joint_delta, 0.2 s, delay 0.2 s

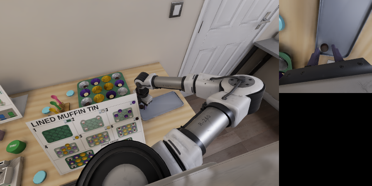R joints 76 99 -113 120 -94 66 -79, 620 -147 31, -1 -1 -100, -86 -52 1, 40. Torso joints 684. Base. Head -16 52. Camera 242 -21 668, 59 -17 -79, -28 -96 0

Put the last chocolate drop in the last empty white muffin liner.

R501490497499489501502500 B500500500
